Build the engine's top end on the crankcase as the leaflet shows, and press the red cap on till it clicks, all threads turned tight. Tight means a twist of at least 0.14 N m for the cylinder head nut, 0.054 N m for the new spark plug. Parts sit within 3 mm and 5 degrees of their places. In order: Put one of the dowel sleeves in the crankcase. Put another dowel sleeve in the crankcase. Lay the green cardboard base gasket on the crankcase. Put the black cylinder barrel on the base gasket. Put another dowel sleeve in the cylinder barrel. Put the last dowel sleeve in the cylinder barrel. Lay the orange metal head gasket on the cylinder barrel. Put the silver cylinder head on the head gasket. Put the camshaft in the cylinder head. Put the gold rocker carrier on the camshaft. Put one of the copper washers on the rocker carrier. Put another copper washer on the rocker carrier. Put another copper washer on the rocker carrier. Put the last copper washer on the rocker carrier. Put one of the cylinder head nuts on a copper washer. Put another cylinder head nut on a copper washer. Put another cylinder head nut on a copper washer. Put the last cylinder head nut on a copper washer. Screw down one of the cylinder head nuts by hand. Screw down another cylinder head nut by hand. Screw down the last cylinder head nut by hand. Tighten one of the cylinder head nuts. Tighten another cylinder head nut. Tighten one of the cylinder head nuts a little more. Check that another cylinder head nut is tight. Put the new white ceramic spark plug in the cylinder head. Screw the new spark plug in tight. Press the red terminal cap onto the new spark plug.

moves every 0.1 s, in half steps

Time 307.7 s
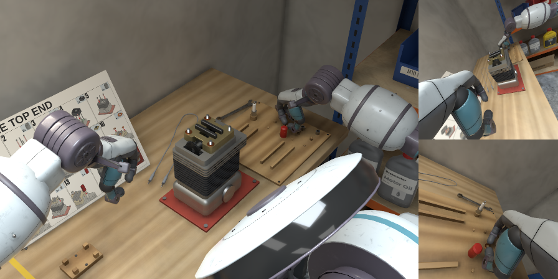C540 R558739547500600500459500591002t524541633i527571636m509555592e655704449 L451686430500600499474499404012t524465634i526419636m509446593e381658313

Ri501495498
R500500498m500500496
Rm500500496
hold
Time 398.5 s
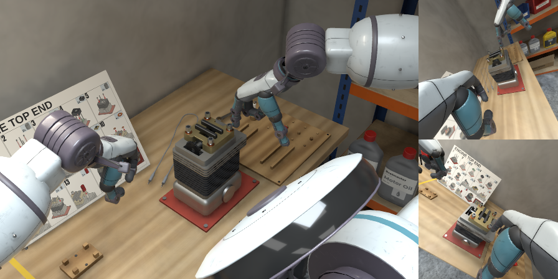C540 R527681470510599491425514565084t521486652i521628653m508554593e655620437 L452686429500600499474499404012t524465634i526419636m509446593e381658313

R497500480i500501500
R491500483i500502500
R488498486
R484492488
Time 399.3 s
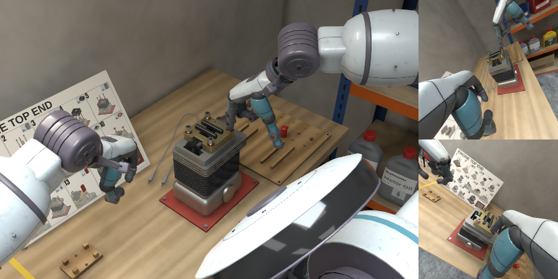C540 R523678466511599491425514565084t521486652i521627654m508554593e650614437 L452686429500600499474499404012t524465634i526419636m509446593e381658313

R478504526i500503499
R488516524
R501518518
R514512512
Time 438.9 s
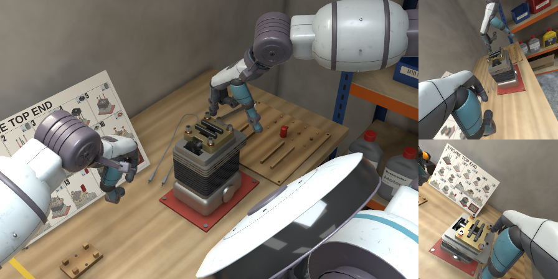C540 R513681482511599491425515565083t521486652i520625654m508554593e639612446 L452686430500600499474499404012t524465634i526419636m509446593e381658313

R497498482500500500500i501504499e499494496
R491500483i501506498
R488498486i501507498
R484494488i501507498
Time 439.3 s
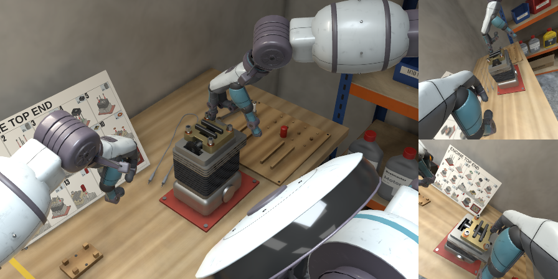C540 R512680479511599491425515565083t521486652i522625654m508554593e638610446 L452686430500600499474499404012t524465634i526419636m509446593e381658313

R483488493i500507497
R482484501i500508497
R482486511
R479494520i499510496
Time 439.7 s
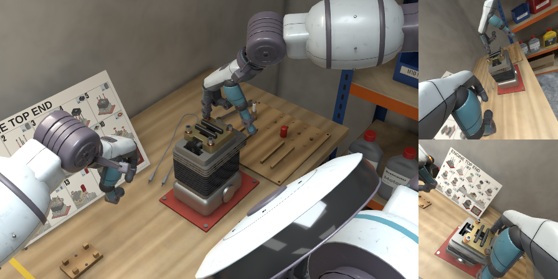C540 R508678478512599491425515565085t521486652i522628653m508554593e635606446 L451686429500600499474499404012t524465634i526419636m509446593e381658313

R478506526i500503499
R487514522i500501500
R501518518
R514512512i500499500
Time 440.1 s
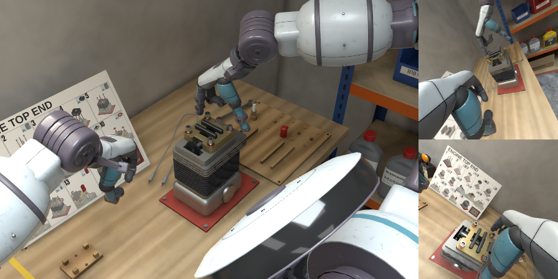C540 R506680483512599491425515564086t521486652i522630653m508554593e631606448 L451686430500600499474499404012t524465634i526419636m509446593e381658313

R522506509
R523500504
R521500503
R520500497
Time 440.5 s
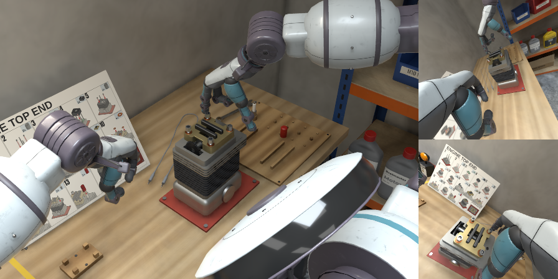C540 R510681484511599491425514565087t521486652i522632652m508554593e636610448 L451686430500600499474499404012t524465634i526419636m509446593e381658313

R517500493i500496501
R514500488i500495502
R511500482i501494502
R505500479
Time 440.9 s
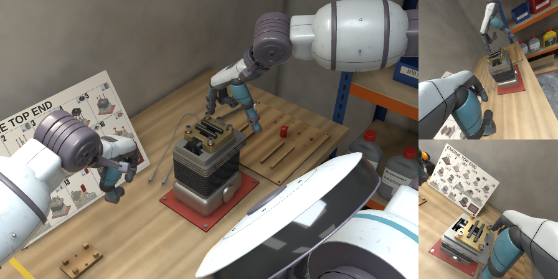C540 R513681483511599491425514565086t521486652i520631652m508554593e639612447 L452686430500600499474499404012t524465634i526419636m509446593e381658313

R496500478i502495502
R489498482i503498501
R485498482
R482492487i504501500
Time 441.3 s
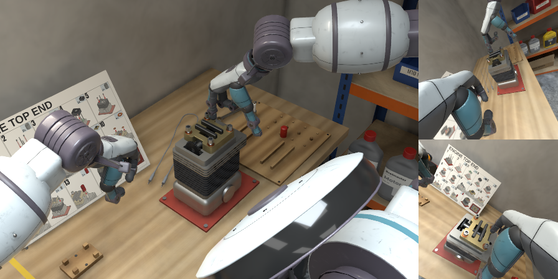C540 R512680479511599491425514565083t521486652i522624654m508554593e638610446 L452686430500600499474499404012t524465634i526419636m509446593e381658313

R482488491i502500500
R484484501i501500500
R483488507i499504499
R479496518i498505499
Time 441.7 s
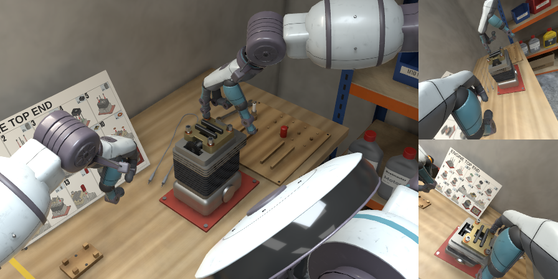C540 R509678478512599491425515565083t521486652i524624654m508554593e635607446 L451686429500600499474499404012t524465634i526419636m509446593e381658313

R478504524
R488514524
R503520518
R514514512
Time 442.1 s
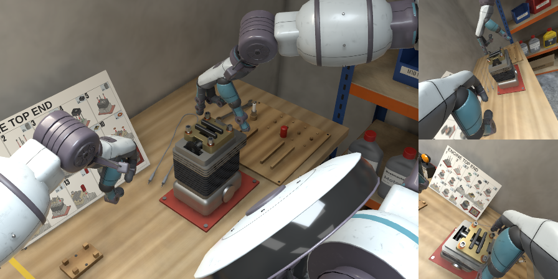C540 R506680483512599491425515564085t521486652i522629653m508554593e631606448 L451686430500600499474499404012t524465634i526419636m509446593e381658313

R522504509
R523500504
R521500503
R520500497
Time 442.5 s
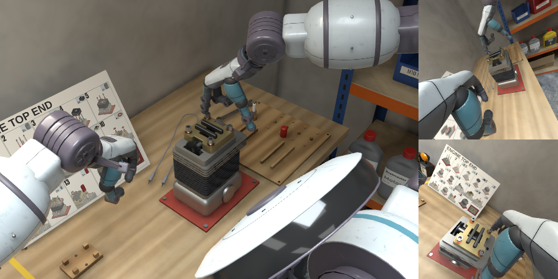C540 R510681484511599491425514564087t521486652i522633652m508554593e636610448 L451686430500600499474499404012t524465634i526419636m509446593e381658313

R519500493
R516500485i500496501
R511500482i501495502e511500490
R505500479
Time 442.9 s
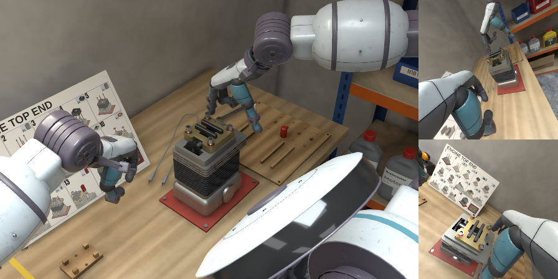C540 R513681482511599491425514565086t521486652i520630652m508554593e639612447 L452686430500600499474499404012t524465634i526419636m509446593e381658313

R496500478
R491500481i503498501
R485498484i504501500
R481492485i504503499
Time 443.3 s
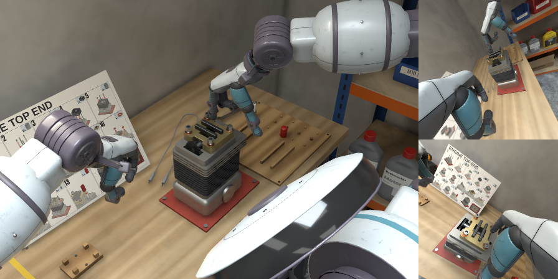C540 R513681479511599491426514565083t521486652i521624654m508554593e638610446 L452686430500600499474499404012t524465634i526419636m509446593e381658313

R482488489i502505499
R484486499i501506498
R483488509i500504499
R479496520i499502499
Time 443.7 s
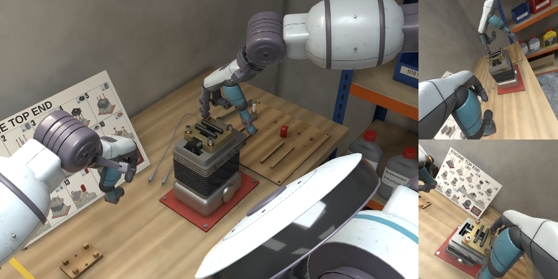C540 R508678478512599491425515565085t521486652i524630653m508554593e635606446 L451686429500600499474499404012t524465634i526419636m509446593e381658313

R478504526i498500500
R487512522
R501518516
R514514512
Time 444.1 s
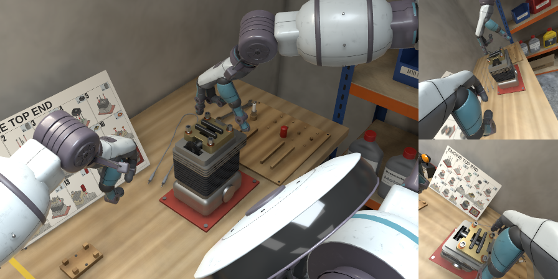C540 R506680483512599491425515564086t521486652i522630653m508554593e631606448 L451686430500600499474499404012t524465634i526419636m509446593e381658313

R522506509
R523500506
R521500503
R520502497i500497501
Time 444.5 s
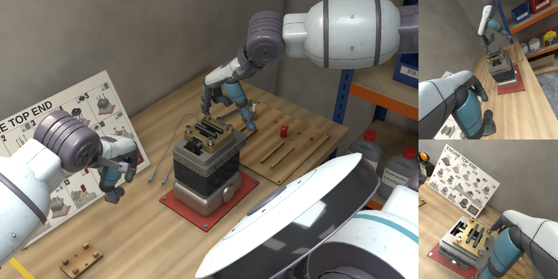C540 R510681484511599491425514565087t521486652i521632652m508554593e636610448 L451686430500600499474499404012t524465634i526419636m509446593e381658313

R517500491i500496501
R514500488
R511500482i501494502
R505500479
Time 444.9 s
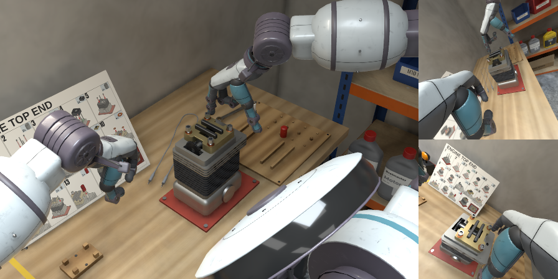C540 R513681482511599491425514565086t521486652i520630652m508554593e639612447 L452686430500600499474499404012t524465634i526419636m509446593e381658313

R498500478i503496502
R491498481
R485498482i505498501
R481492483i506501500
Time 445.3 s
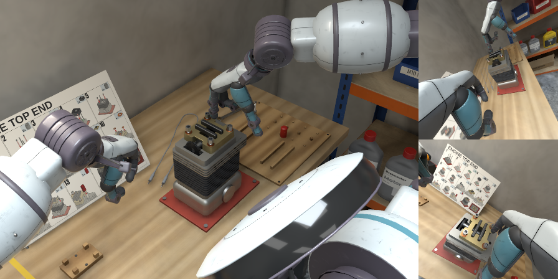C540 R512681479511599491426514566083t521486652i521624654m508554593e638610446 L452686430500600499474499404012t524465634i526419636m509446593e381658313

R480488489i504504499
R482486499
R481488509i499503499
R479496518i498502499
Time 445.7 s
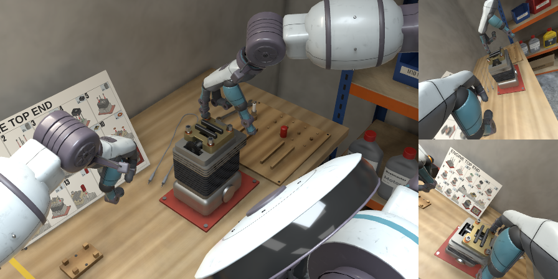C540 R508678478512599491425515565085t521486652i524628653m508554593e634607446 L451686429500600499474499404012t524465634i526419636m509446593e381658313

R478502524
R485504517i498501500
hold
R500500500
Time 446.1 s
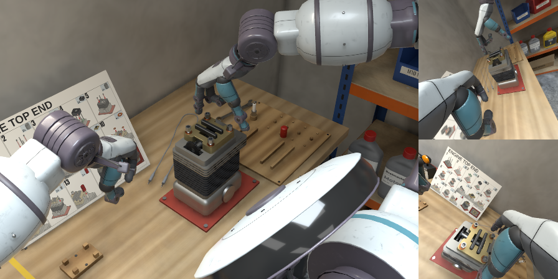C540 R505678482512599491425515565086t521486652i522631652m508554593e631605448 L451686430500600499474499404012t524465634i526419636m509446593e381658313

hold
hold
hold
R503510506
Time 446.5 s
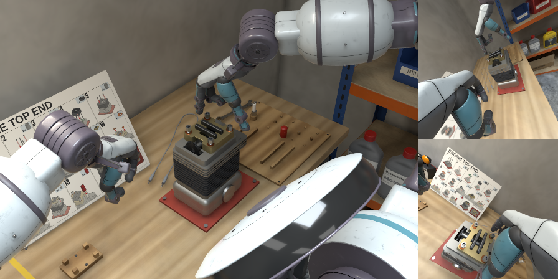C540 R505678482511599491425515565086t521486652i521630653m508554593e631605448 L451686430500600499474499404012t524465634i526419636m509446593e381658313

R508516511
R516514512
R520506511
R521500507
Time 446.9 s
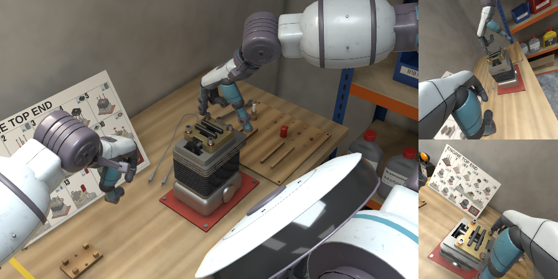C540 R508681484511599491425515564086t521486652i521631652m508554593e633609448 L451686430500600499474499404012t524465634i526419636m509446593e381658313

R521498503
R520500497i500497501
R519500491
R514500488e513502492
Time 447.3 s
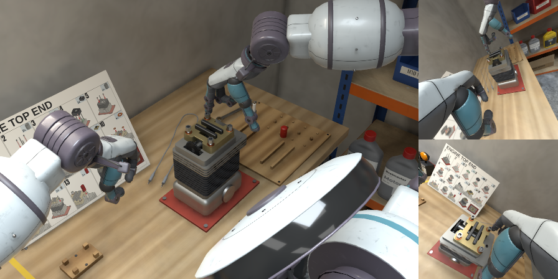C540 R512681484511599491425514565087t521486652i521632652m508554593e638612447 L451686430500600499474499404012t524465634i526419636m509446593e381658313

R509500482i502495502
R503500479
R496500478i503496502
R491500481i503498501
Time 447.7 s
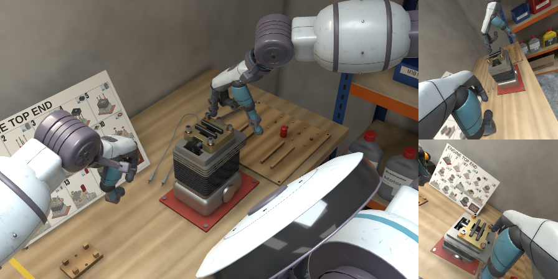C540 R513681481511599491426514566085t521486652i518629652m508554593e639611446 L452686430500600499474499404012t524465634i526419636m509446593e381658313

R485498482i505498501
R481494483i507500501
R478488487
R480486499i503504499
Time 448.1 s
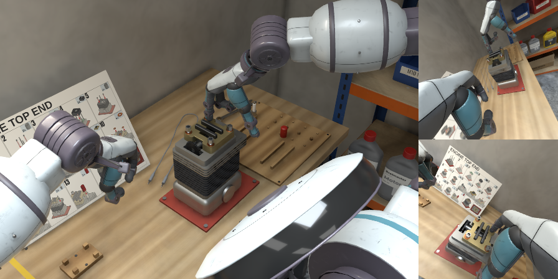C540 R511680478511599491426514565083t521486652i523625654m508554593e636608446 L452686429500600499474499404012t524465634i526419636m509446593e381658313

R481488509i500503499
R481496517i499503499
R478502524i497501499
R485504517
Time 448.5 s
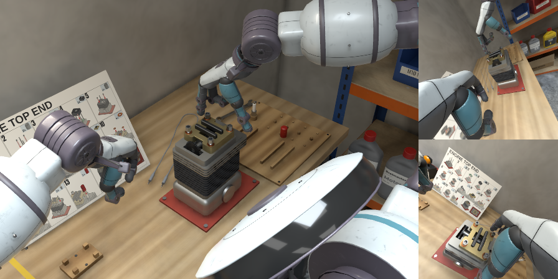C540 R506678481511599491425515565085t521486652i523630653m508554593e632605447 L452686430500600499474499404012t524465634i526419636m509446593e381658313

hold
R500500500
hold
hold
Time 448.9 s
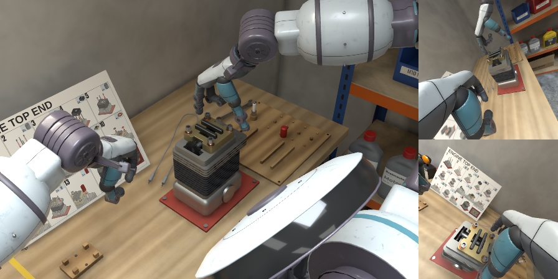C540 R505678482511599491425515565085t521486652i522629652m508554593e631605447 L452686429500600499474499404012t524465634i526419636m509446593e381658313

hold
hold
hold
hold
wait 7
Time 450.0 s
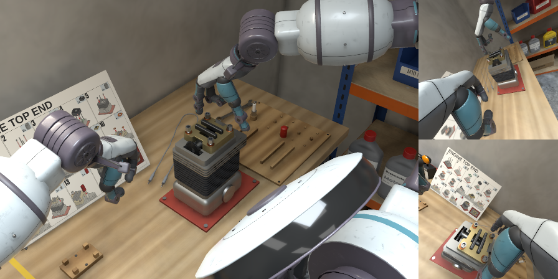C540 R505678482511599491425515565085t521486652i522629652m508554593e631605447 L451686430500600499474499404012t524465634i526419636m509446593e381658313

R503508506
R506516513
R514514514
R520506509
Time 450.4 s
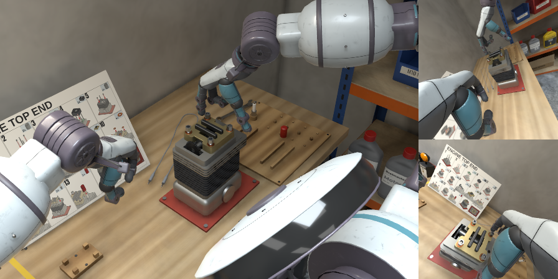C540 R507681484511599491425515564085t521486652i522629652m508554593e632607448 L451686430500600499474499404012t524465634i526419636m509446593e381658313

R521500505
R521500503
R520500499500500498500
R519500493
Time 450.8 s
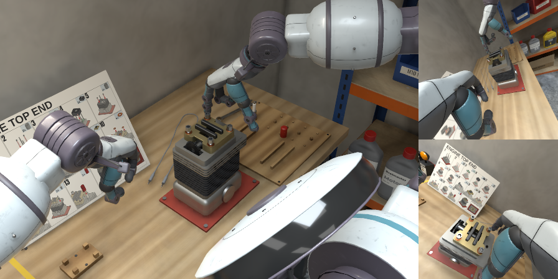C540 R511681484512599491425515565087t521486652i521632651m508554593e636610448 L451686430500600499474499404012t524465634i526419636m509446593e381658313

R514498486i500496501
R509500482i500496502
R503500479i501495502
R499500480i503495502
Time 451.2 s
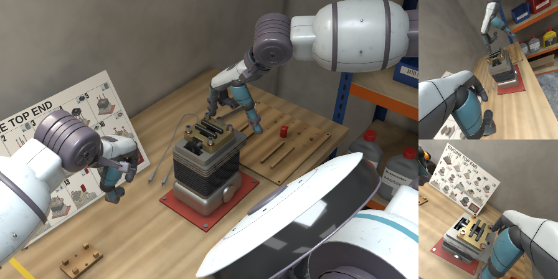C540 R513681481512599491426515565085t521486652i518629652m508554593e639611447 L452686430500600499474499404012t524465634i526419636m509446593e381658313

R491500481
R485500482i505496501
R481494481i506496502
R477490486i507499501
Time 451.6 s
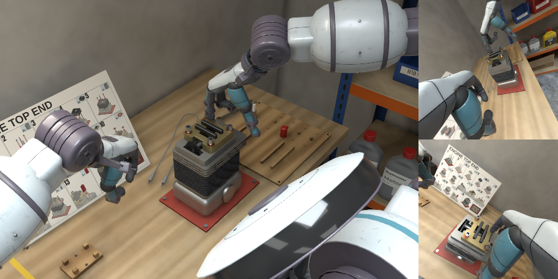C540 R511680478512599491426515565083t521486652i523624654m508554593e637609446 L452686429500600499474499404012t524465634i526419636m509446593e381658313

R479486497i502502500
R481488509i499505499
R481496519i498506499
R478502524
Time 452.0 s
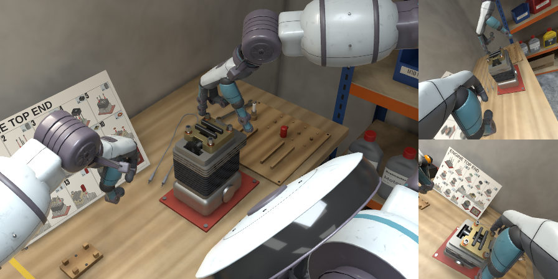C540 R507678480512599491425515565085t521486652i522629653m508554593e633606447 L452686430500600499474499404012t524465634i526419636m509446593e381658313

R485506517
hold
hold
R502498500
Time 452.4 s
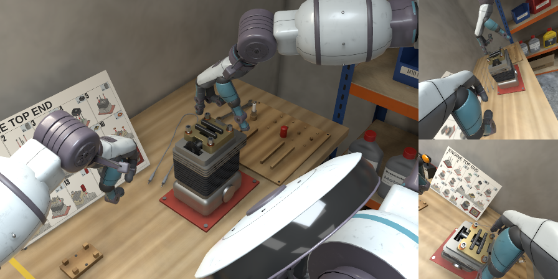C540 R505679482512599491425515564085t521486652i522628653m508554593e630605448 L451686430500600499474499404012t524465634i526419636m509446593e381658313

hold
hold
hold
hold
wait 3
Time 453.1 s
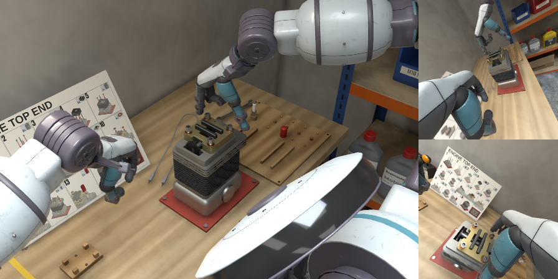C540 R505678482512599491425515564085t521486652i522628653m508554593e631605448 L451686430500600499474499404012t524465634i526419636m509446593e381658313

hold
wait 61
R503508506
R508516511
R514514512
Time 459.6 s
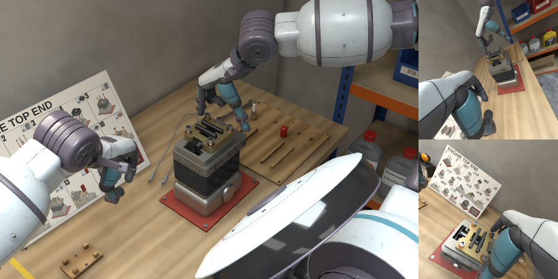C540 R506680483512599491425515564085t521486652i522628653m508554593e631606448 L451686429500600499474499404012t524465634i526419636m509446593e381658313

R520506509
R521500505
R523500502i499501500
R522500498
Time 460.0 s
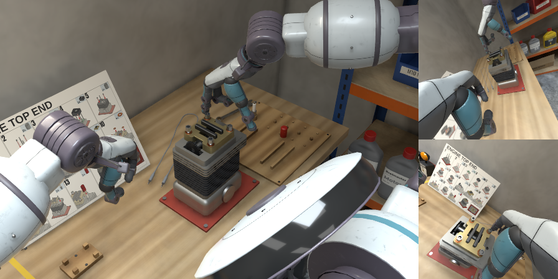C540 R510681484512599491425515564087t521486652i522632652m508554593e635610448 L451686430500600499474499404012t524465634i526419636m509446593e381658313

R519500493
R514498488i500496501
R509500482i501495502
R503500479e505494491
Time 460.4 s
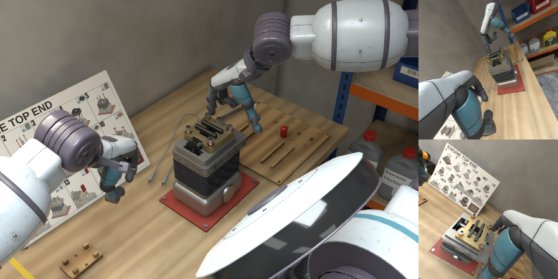C540 R513681482512599491425515565086t521486652i519631652m508554593e639612447 L452686430500600499474499404012t524465634i526419636m509446593e381658313

R497500480i502496502
R491500481i503497501
R485498482i505498501
R481492481i506499501
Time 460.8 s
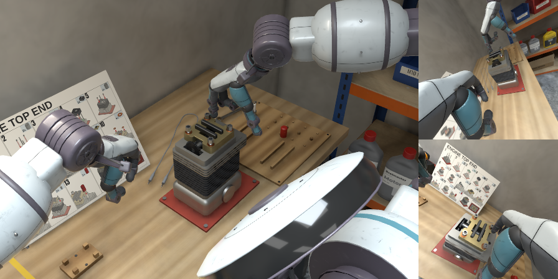C540 R512680479512599491427515566082t521486652i518624654m508554593e638609445 L452686430499600499473499404012t524465634i526419636m509446593e381658313

R477488484i507503500
R477486496i504504499
R479488510i502505499
R481496521i499503499
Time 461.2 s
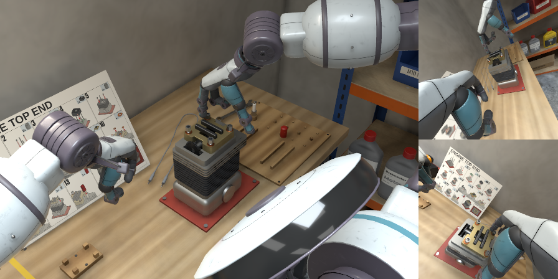C540 R507678479512599491425515565085t521486652i525629653m508554593e634606446 L451686429500600499474499404012t524465634i526419636m509446593e381658313

R480504526i497501500
R487514522
R501518516
R514514512
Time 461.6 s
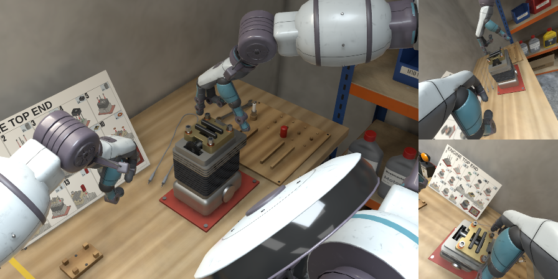C540 R506680483512599491425515564085t521486652i522630653m508554593e631606448 L451686430500600499474499404012t524465634i526419636m509446593e381658313

R522506509
R523500504
R520498501
R518500497
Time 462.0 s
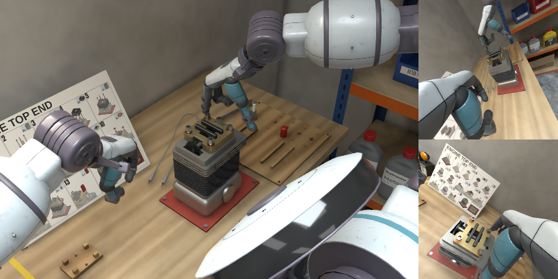C540 R510681484512599491425515564087t521486652i521633652m508554593e635610448 L451686430500600499474499404012t524465634i526419636m509446593e381658313

R517500493i500496501
R514500488
R511500482i501496502
R505500479
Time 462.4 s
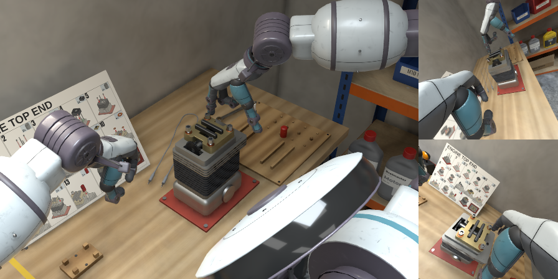C540 R513681482511599491425515565086t521486652i520631652m508554593e638612447 L452686430500600499474499404012t524465634i526419636m509446593e381658313

R498500478i502495502
R491500481i503497502
R485498482i505498501
R481494483i506500501
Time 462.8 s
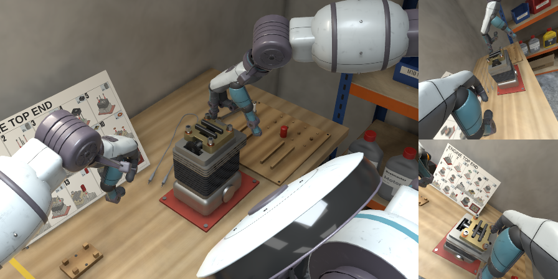C540 R512680479512599491426515565082t521486652i521623655m508554593e638610446 L452686430500600499474499404012t524465634i526419636m509446593e381658313

R478488487i506504499
R480486499i500506498
R483486509i498506498
R481496517
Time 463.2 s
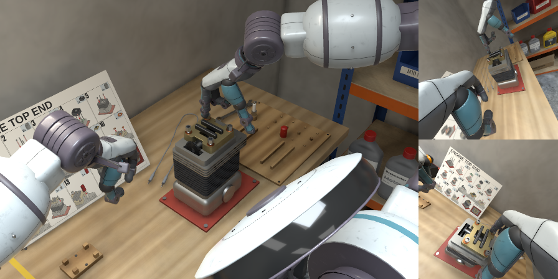C540 R508678479512599491425515565084t521486652i522627654m508554593e634607446 L451686429500600499474499404012t524465634i526419636m509446593e381658313

R478504524
R487516522
R501518518
R514514512
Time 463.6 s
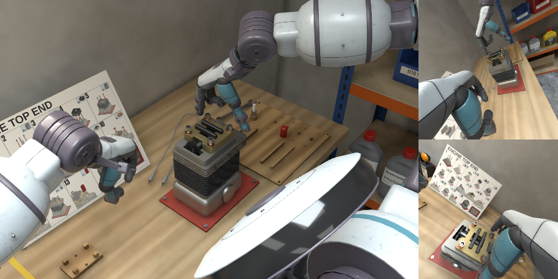C540 R506681483512599490425515564085t521486652i522630653m508554593e631606448 L451686430500600499474499404012t524465634i526419636m509446593e381658313

R522504509
R523500504
R521500503
R520500497i500498501
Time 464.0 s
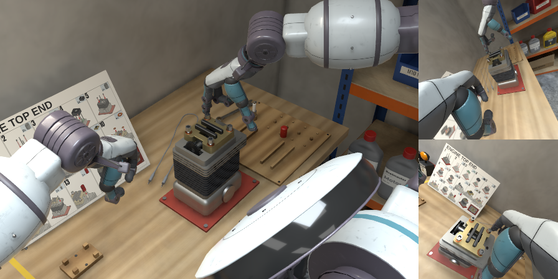C540 R510681484512599491425515565086t521486652i521632652m508554593e635610448 L451686430500600499474499404012t524465634i526419636m509446593e381658313

R517500493
R514500488i500496501e515504491
R511500482i501495502e511500490
R505500479
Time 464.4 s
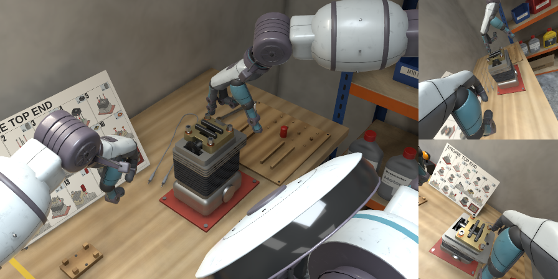C540 R513681482511599491425515565086t521486652i520631652m508554593e638612447 L452686430500600499474499404012t524465634i526419636m509446593e381658313

R496500478i502495502
R489500482i503497501
R485498482i505498501
R481494483i506501501
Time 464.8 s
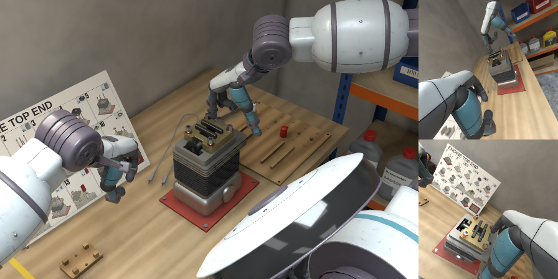C540 R512680479512599491426515566083t521486652i521624654m508554593e638610446 L452686430500600499474499404012t524465634i526419636m509446593e381658313

R480490487i505504500
R482486499i502504499
R481486509i501505498
R479496520i500503499
